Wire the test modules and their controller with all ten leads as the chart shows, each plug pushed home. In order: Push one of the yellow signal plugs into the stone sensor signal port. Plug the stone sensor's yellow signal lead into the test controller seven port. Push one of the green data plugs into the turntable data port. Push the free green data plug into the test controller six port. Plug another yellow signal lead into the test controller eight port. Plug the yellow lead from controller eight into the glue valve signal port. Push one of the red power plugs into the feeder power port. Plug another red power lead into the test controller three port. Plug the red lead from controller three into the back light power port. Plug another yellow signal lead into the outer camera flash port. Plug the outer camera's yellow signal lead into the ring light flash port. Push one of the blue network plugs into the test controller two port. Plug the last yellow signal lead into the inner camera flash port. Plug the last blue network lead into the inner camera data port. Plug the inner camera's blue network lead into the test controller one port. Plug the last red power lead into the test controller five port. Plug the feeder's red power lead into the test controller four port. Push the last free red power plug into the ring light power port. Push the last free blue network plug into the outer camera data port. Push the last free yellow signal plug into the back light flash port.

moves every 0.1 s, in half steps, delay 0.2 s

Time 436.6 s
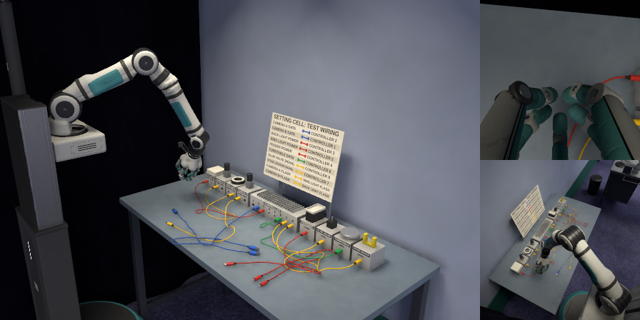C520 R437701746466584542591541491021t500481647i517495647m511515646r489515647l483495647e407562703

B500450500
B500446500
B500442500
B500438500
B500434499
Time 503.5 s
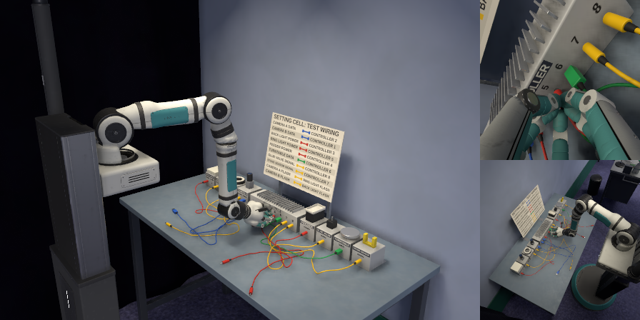C520 R531722681566544561443582503007t500491645i510497646m509509647r492512647l490498646e478593638

R522492516
R521492515
R519490513
R513492509
R505496503
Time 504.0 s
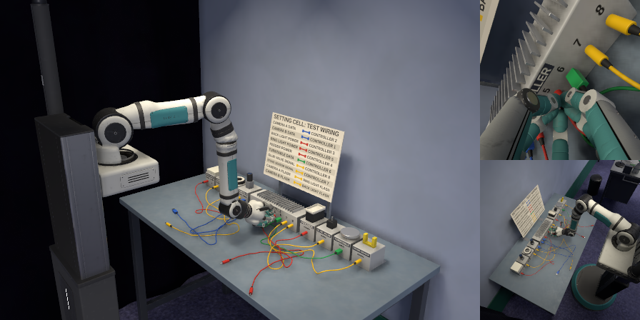C520 R532722682565545561442581502008t500491645i510497646m509509647r492511647l490498646e478593638

R502496499
R499496498
R499496498
Rt500504498i492503495m493494495l507501496
Ri492503496r505493496l506501497
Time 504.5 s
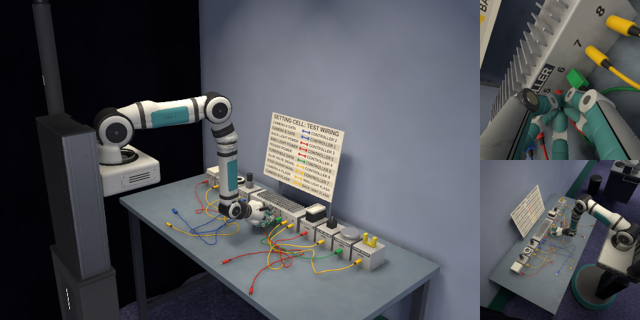C520 R532721682566544561443582503007t500491645i510497646m509509647r492511647l490498646e479593638

Ri492503495r506493495l507501496
Rt500505498i491503495m493493495r506492495l508502496
Rt500502499i495502496m496496497r503495497l504501497
R501500502t500494500i503499499m502503499r498502499l496498499
Rt500488501i510497500m506509501r494508501l490496501
Rt500489501i510497500m507511501r493509501l490497501
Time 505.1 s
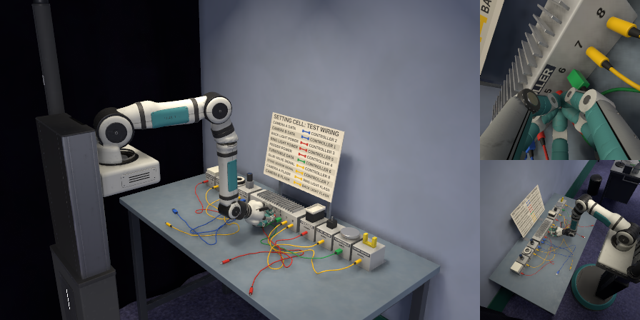C520 R532721682566543561444583503005t500490646i510496646m506508646r493509646l490497646e479593638

R500500500i508498501m507511502r493509502
R500500500t500497500m505510502r497504501
Rm504508502
R499498498i502500501m503507502
hold
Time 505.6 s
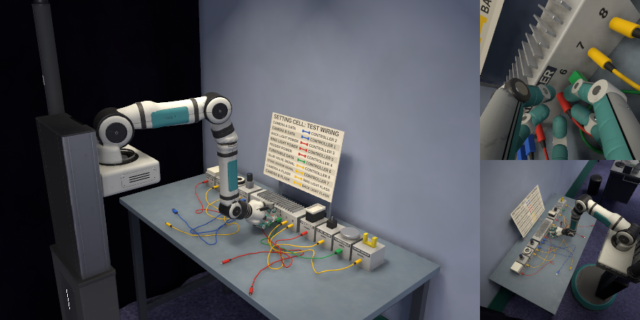C520 R533721682567543561444583504029t500478647i520493646m514517646r486519647l480493647e478593638

Ri501500500
R497496497m501504502
R497490497
R494478495
R489468491t500501500i499500500m499500500r501499500l501500500
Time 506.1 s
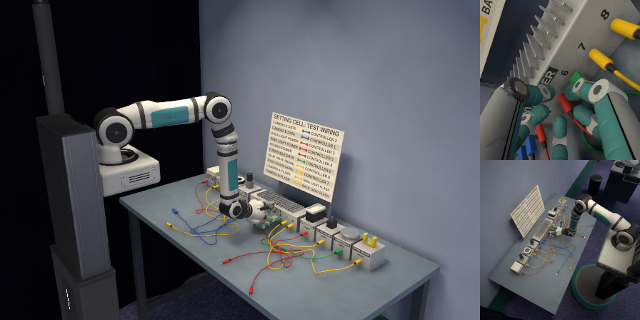C520 R533720682566543561444583503031t500478647i521493647m515521647r486519647l479493647e478593638

R480454483t500504500i496501500m496494499r503496500l503501500
R472446475t500502499i497501498m497494497r502497498l503501498
R475450472498484501500t500501500i499500500m499497499r501499500l501500500
R484464474494466502500t500501500i499501500m498497499r501499500l501500500
R489474472492452502500t500502499i497501499m498497499r502497499l503501499
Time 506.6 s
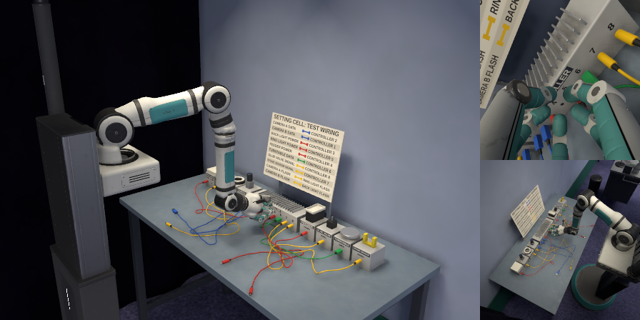C520 R528710679566543562444582503024t500480646i518494646m512517646r488516646l482494646e477583636

R490482467492444500500t500500501i500500501m500500501r501500500l500500501
R491486463492442500500t500499500i501500500m501501500l499500500
R490488459489440499500t500503499i496501498m498497498r503497498l504501498
R490490459489440497500t500501500i499500500m499499500r500500501l500500501
R490494459491440497500t500503499i496501499m497497499r502497499l504501499
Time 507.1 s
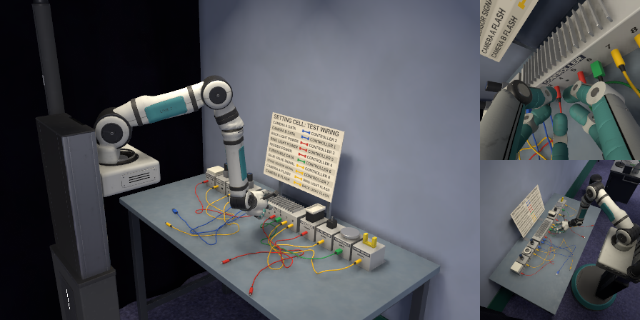C520 R524705671533549581449581472023t500480646i518494646m512516646r489515646l482494646e481575618

R489498457491438497500t500505497i493503496m495494496r504494496l508503496
R489500457490438495500t500499501i502500501m501501501r499501501l499500501
R490500459490440495500i504499502l496499502
R488500460490440495500
R488500460491440492500m501501501
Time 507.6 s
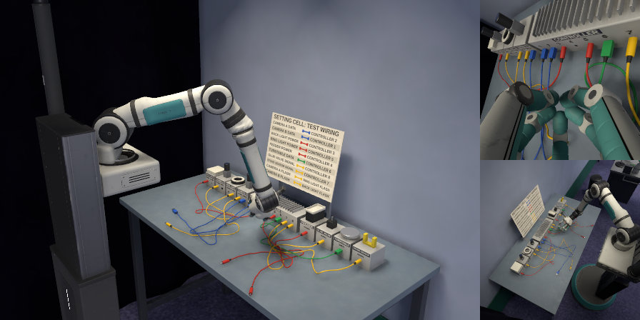C520 R520704661489556582476579443015t500484645i514496645m509513645r492512645l487496645e482577607

R488502460493440492500
R486504460493440492500
R487504462495440489500
R487504462497440489500
R487504462497440490500
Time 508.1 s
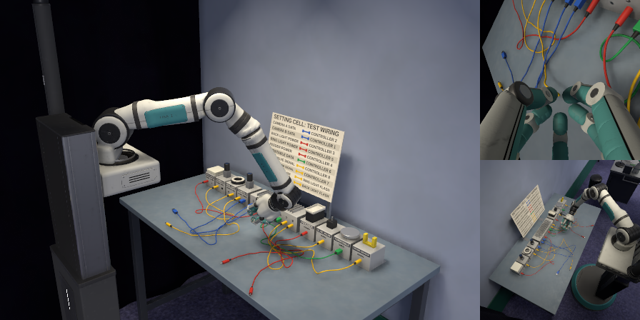C520 R516705649453563562516575436020t500482647i517495646m511515646r490515647l483495647e484583607

R487506462497440490500
R487506462498440488500
R485506463500440487500
R483506463501440489500
R483508463503440489500
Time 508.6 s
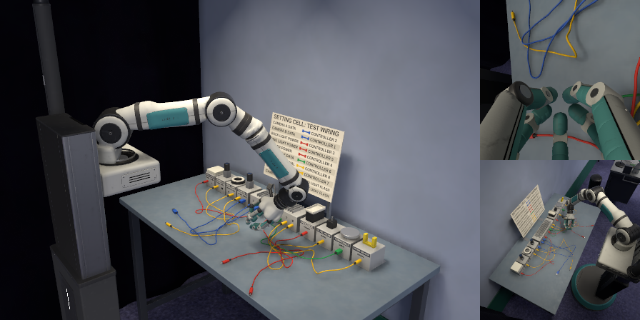C520 R512707638435570530554570454020t500482647i518495646m511515646r490515647l483495647e485588612

R485508463503440491500
R483508463503440491500
R483510465505442490500
R483510465508442491500
R481512466508442491500
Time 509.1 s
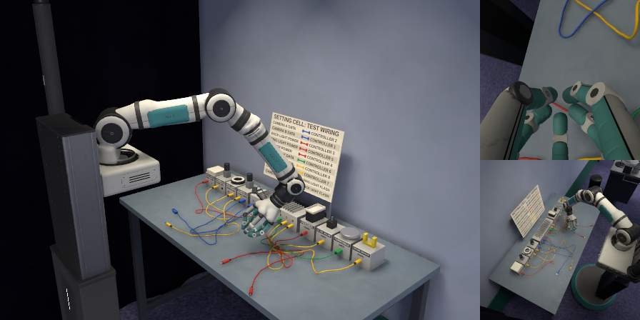C520 R508710627435576496576565493020t500482647i518495646m511515646r490515647l483495647e483586618

R482512468508440493500
R483514470508442493500
R485512477507452496500
R488510487505464496500
R494506493503478497500
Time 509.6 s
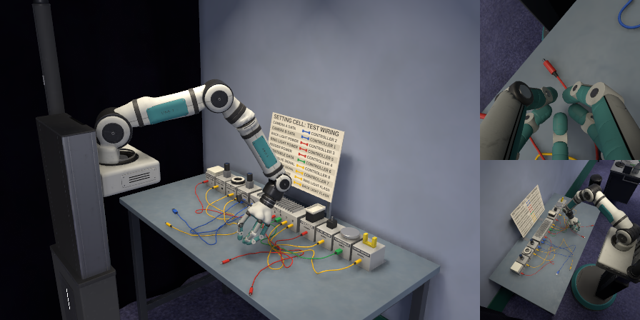C520 R505714618449581471571559539020t500482647i518495646m511515646r490515647l483495647e481579622

R497502497
hold
hold
R476520489495500506500
R454540478493500511500t500498500i502499500m501502500r499501500l498499500
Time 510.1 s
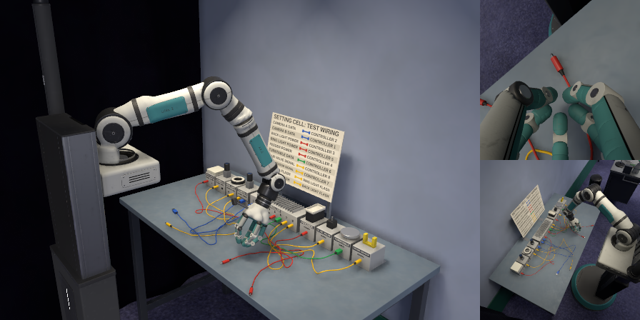C520 R504715617454582466566557549020t500482647i518495646m511515646r490515647l483495647e480577624

R442550474493502511500
R448546474492502509500r499501500
R465538481495500506500
R485526492499500502500
R495514497
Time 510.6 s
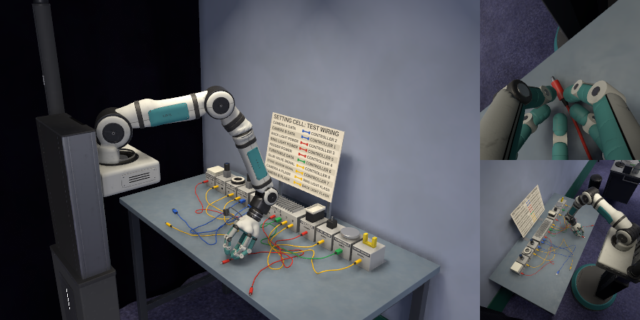C520 R492726611447576462561565545024t500480647i519494646m512516646r489516647l481494647e482585624

R495508497
R495506497m501504502r499504501
Rt500502500i499500500m500503502r500503502l502501500
Rt500506500i496501500m498501502r502500502l505502500
R495504497i492502500m496498502
R495504497t500506500i496502500m498500502r502500502l505502500
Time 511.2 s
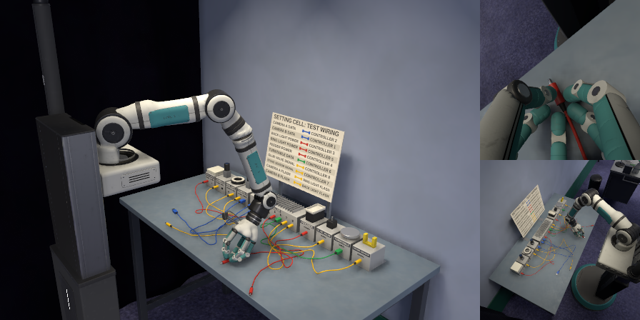C520 R492728611447576462561565545017t500481647i519494646m511512644r490511645l482494647e482588624

Rt500505500i495502500m499502502r503499502l505502500
Rt500502499i498501499m499502501r501502501l502501499
Rt500505497i492503496m495497498r504498497l507503496
Rt500506497i490503495m494495497r506496496l510503495
hold
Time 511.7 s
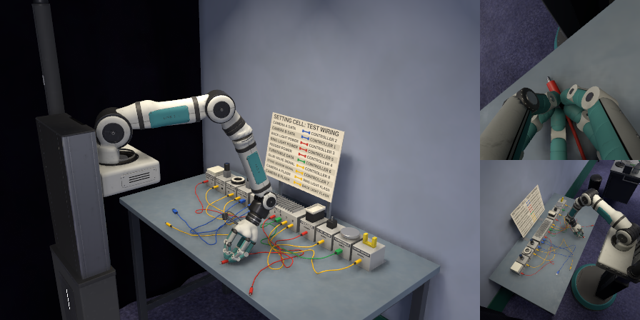C520 R492728611447576462561565545007t500488646i513495647m509508645r492508646l487495647e482589624

Rl508503496
hold
Rt500499501i499501501m500503502r500503502l502501500
R498502499t500502499i496502498m497499499r503499499l505502497
Rt500505497i492503495m495496497r505496497l509504495
Rt500501500i498501499m498501501r502501501l502502499
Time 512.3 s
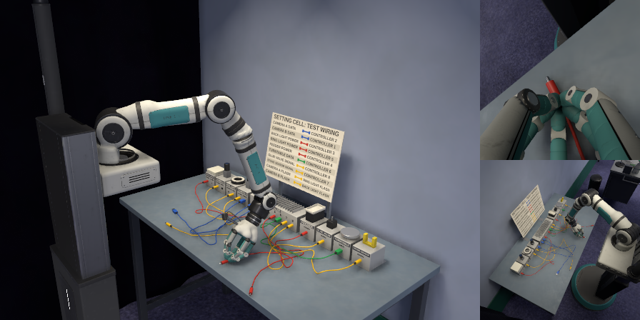C520 R492729611447576462561565545005t500490646i512496647m507507645r492507646l488495647e482589624

hold
R498500499m498502502r502503502
R495498497r503503501l503502499
R495494497i497502499m497503501
R498486499r504503500
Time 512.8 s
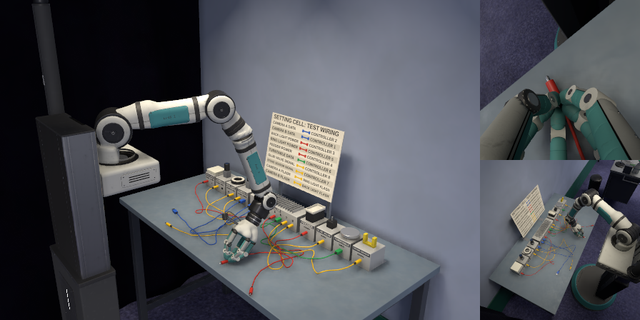C520 R492728611447576462561565545005t500489647i513495648m507507647r492507647l487495648e482589624

R498476499
R498462499
R498454499m496499498r505499498
R500468500m496498498
Rr506498498
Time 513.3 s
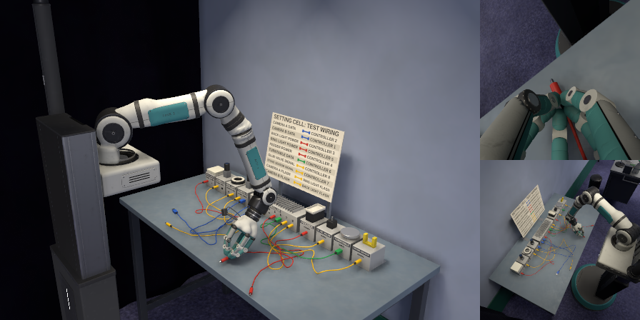C520 R491722611447576462561565545008t500489647i512496648m507511648r492510648l488496648e482584624

R500498500m496497498r506498497
Rm495497497
Rm495496497r506498497
R498498499m495496497r507497497
Rm495496497r507497497
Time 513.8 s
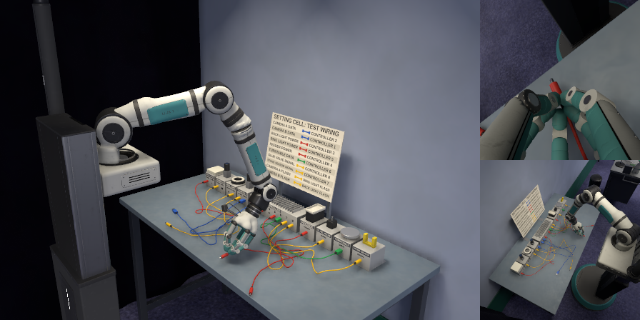C520 R491720611447576462561565545007t500489647i512496648m507510648r492510648l488496648e481581624

R495498506500510500500m494496496r507497496
R492496515500522500500
R490494528499536502500r507497496
R488492537499548502500m493496496
R488494543501554502500r508497496
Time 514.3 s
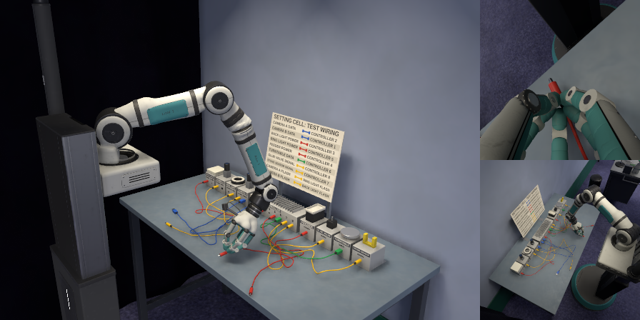C520 R490719613443575467565566538006t500489647i512496648m507509647r493509647l488496648e481581623

R489494547501554502500
R494492550501554502500m493495496
R497492553501554502500m492495496
R502492556501556502500
R505492559501556502500r509497496
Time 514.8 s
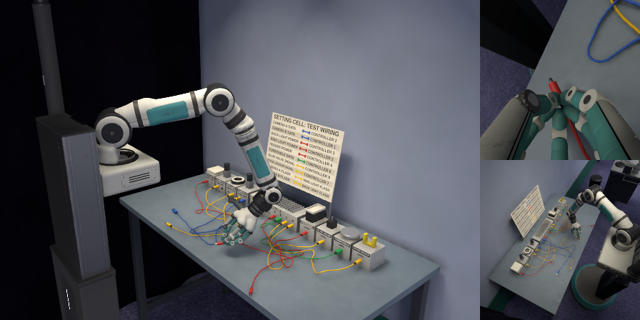C520 R488718627433574497574567503006t500489647i512496648m507509647r493509647l488496648e482582620

R508490562502556501500
R511490566502554501500m492495495
R514488569502554499500m491495495r509497495
R517488570500554500500r510497495
R515490558500544500500
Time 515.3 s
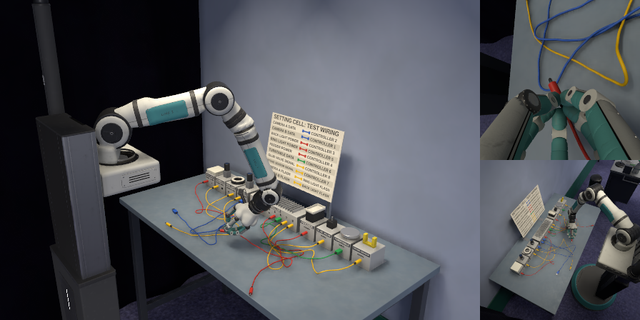C520 R491716645439573530565568467006t500489647i512496648m507509647r493509647l488496648e482580617

R512494540502530499500
R506496521502516499500
Rm491495495
Rm490495495
Rm490495494r511497495
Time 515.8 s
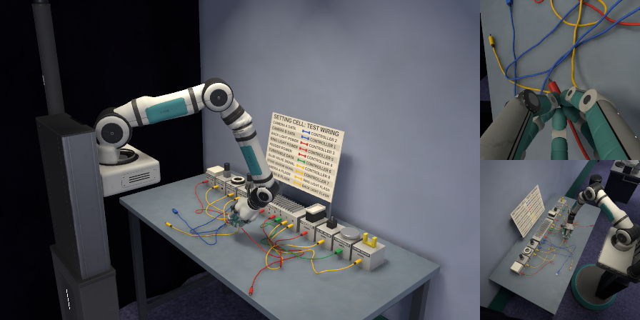C520 R495714656450573546553568450006t500489647i512496648m507509647r493508647l488496648e481577619

R498498501
R501496516500508500500
R502494535500518500500
R507494557502534499500
R511494572502548501500m489495494
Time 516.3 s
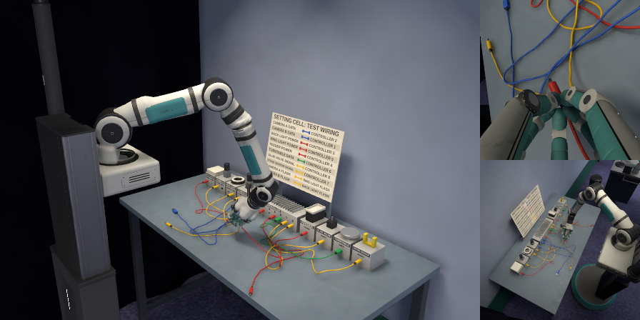C520 R495714659452573549551568448005t500489647i512496648m507508647r493508647l488496648e481577619

R515496571502554501500r512497495
R519498563503558503500
R524500551502558506500
R524502545503558510500
R524502537503558511500r512496494
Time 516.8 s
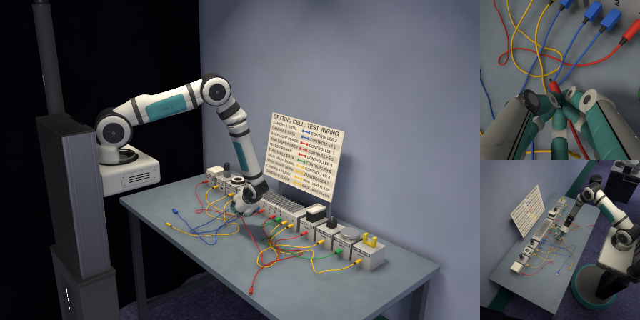C520 R500713677476571566522570432005t500489647i512496648m507508647r493508647l488496648e479574625

R519504530503558511500
R520506519506558513500m488495494
R518508511507556515500
R518512503509556516500
R519514501511556516500
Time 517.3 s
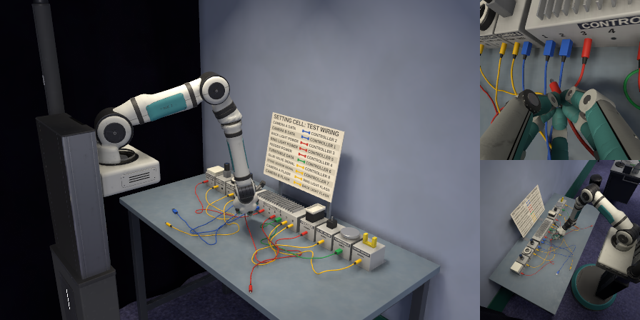C520 R508715685505568573477572435005t500489647i512496648m507508647r494508647l488496648e477574630

R522516498515554514500
R525516499516554512500
R525518494518554511500
R529518491519554509500
R526516490516544506500m488495494
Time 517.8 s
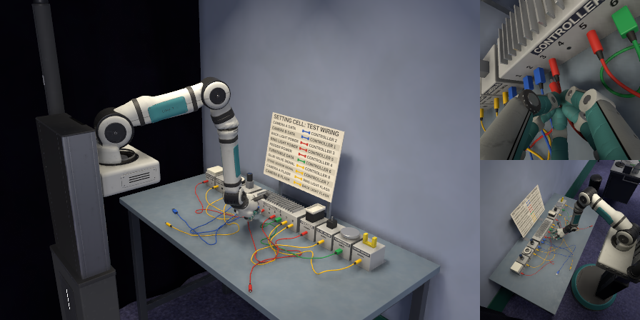C520 R515719686533562572441572464005t500489647i512496648m507508647r494508647l488496648e478579634

R519512492511530503500
R511504495506516500500
Rm488495493r513496493
hold
hold
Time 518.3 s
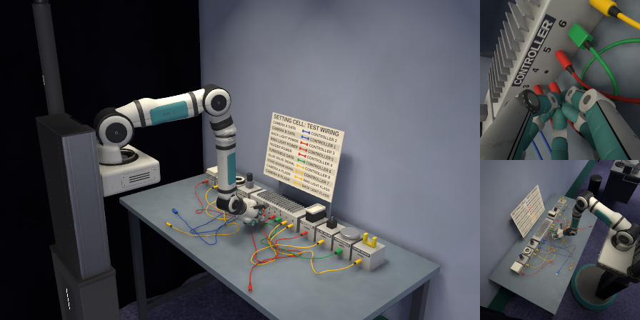C520 R520722684550556566431572491005t500489647i512496648m506508647r493508647l488496648e478586637

R500498500
R506498507502504499500m487496494
R514498512506506498500
R514498512
R509498508
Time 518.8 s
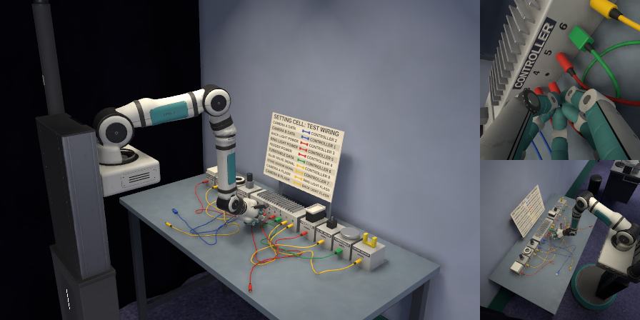C520 R521722685552555565431572493005t500489647i512496648m506508647r494508647l488496648e477586638

R506498505
R506500505
R505498503m487496493
hold
Rr514496493
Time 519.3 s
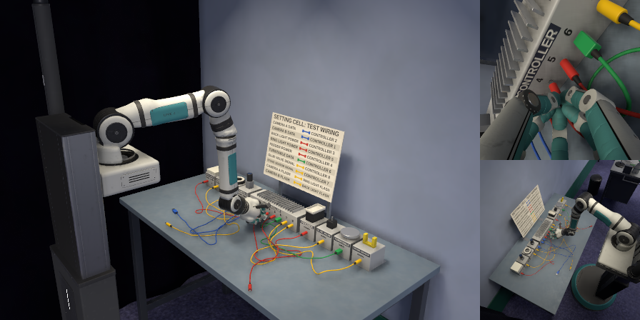C520 R524723687552554566432573494005t500489647i512496648m506508647r493508647l488496648e477588639

hold
R502498501501502498500
R503500503509506489500
R504500505515512479500
R508498506511510482500
R513494509
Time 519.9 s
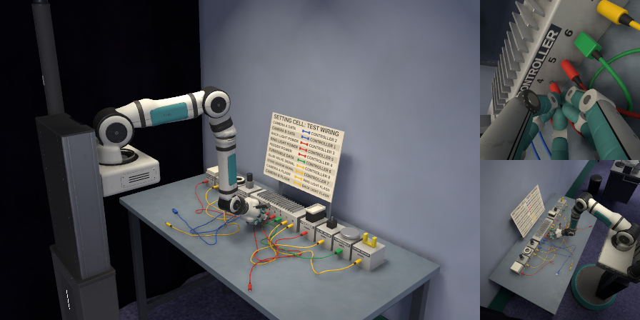C520 R524723687555551566434575497005t500489647i512496648m507508646r494509647l488496648e477589640

R516494510
R518494511
R521492515m486495494
R522490516r513494493
R524490518m485494493
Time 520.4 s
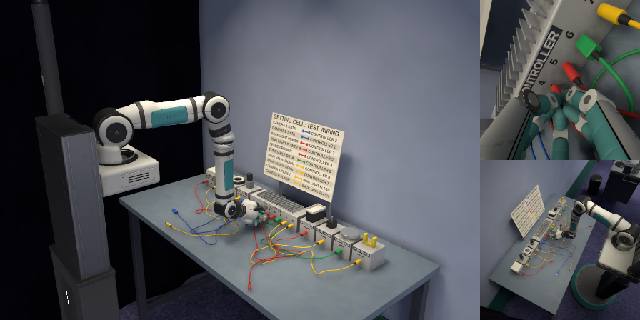C520 R524723687561545566439579503006t500489647i512496648m507509647r494510647l488496648e477594641

R529490519
R529490519r513493492
Rm484493492r513492492
R512494507m483492491r514490491
R507496502m482491491
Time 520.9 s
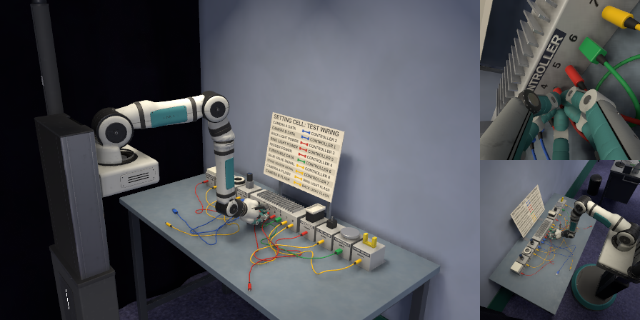C520 R526722688560546565438579502009t500489647i512496648m508511648r493512648l488497648e477593642

R502496499m482491490r514489491
R499496498m482491490r515489490
hold
Rm482492489r515489490
R502496499
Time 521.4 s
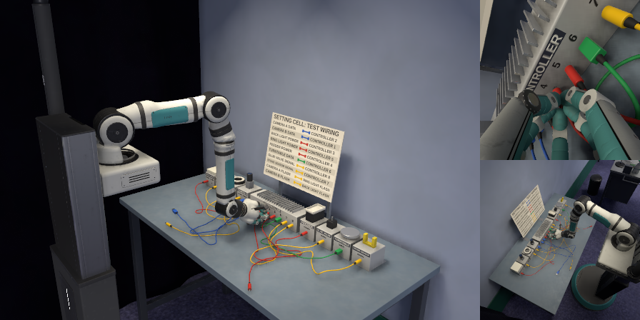C520 R525723688561545566439579503007t500489647i512496648m508509648r493510648l488496648e477593642

Rm481492489r516489489
Rm481493489
R500498500m481493489
R498498501t500499499i499501499m482494488r516490488l501500499
Rt500496500i502500499m484498489r513494489l498499499
Rt500493500i506499499m486502489r511498490l494499499
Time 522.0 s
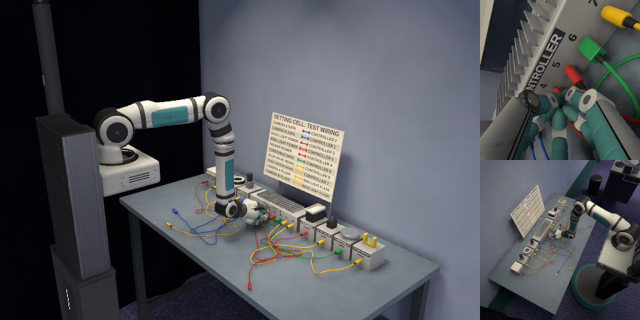C520 R525723688561544566439579503006t500489647i512495648m508508648r493509648l488496648e477594642

Rt500490500i508498499m489506490r508502490l492498499
Rt500491500i509498500m490509492r507505492l491498500
Rm491509494r506505494l494498500
Rm492507496r506504496
Rm494506499r506503498
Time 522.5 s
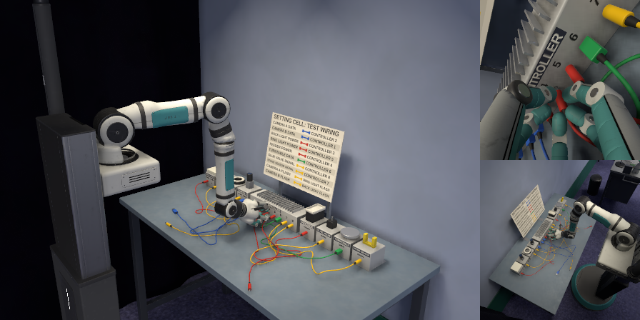C520 R525723688561544566440580504019t500479647i519494646m508514642r490513643l481494647e477594642

Rm495506500r505502500
R497496497m495506501
R495488497m496505502r504500501
R491478492m498503502r504499501
R488470489499498498500m499502502r504498501
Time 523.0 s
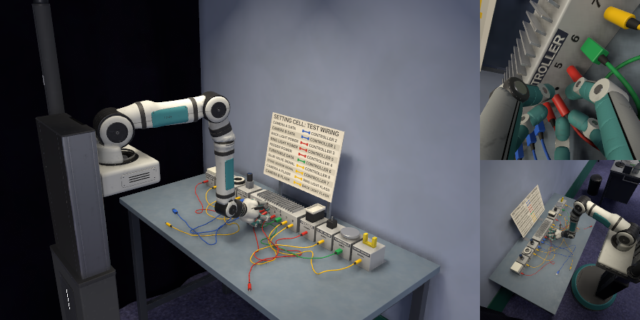C520 R525722688561544566440580503029t500477647i523493647m507520642r490520643l478493647e477593642

R486474488488492489500m500500501r503498500
R484484490477484478500m500499501r502498500
R488490493467478468500m500499501r501498500
R488494495467476466500m501498501
R493498498472480471500m502498501r497498501
